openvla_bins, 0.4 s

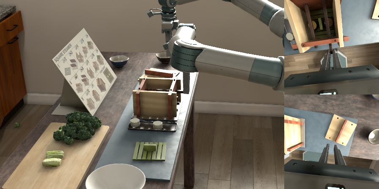R 130 -198 2247, 5 90 44, 20 -44 88, 20. L 190 -19 2027, 4 90 44, 20 -44 88, 10. Base. Camera 976, -5 -90 -44

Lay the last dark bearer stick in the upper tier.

128 128 128 128 128 128 40 120 128 129 128 128 128 0 128 128 128
